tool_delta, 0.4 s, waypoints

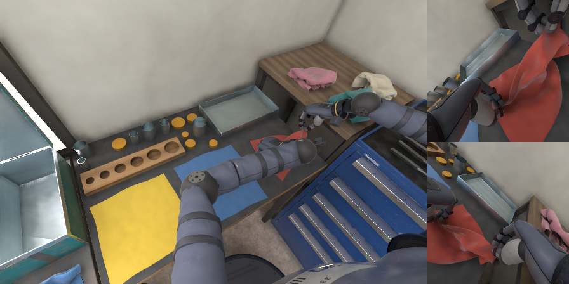R 403 570 522, 2 100 1, -62 0 79, 0, tips 17 42 123, 23 55 125, 6 52 124, -10 43 56, -22 42 51. L 262 650 430, 0 100 1, 40 1 -92, 1, tips 15 -37 122, 23 -53 125, 6 -55 122, -10 -43 56, -22 -42 51. Base. Camera 665, 6 80 60, 100 -8 0

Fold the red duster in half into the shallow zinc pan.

R496500501500503501500t500512495i498492497m500494497r500500501l500500500 L499501497499499500499t502485495i498513496m500503500r500500500l500500500 B500500500
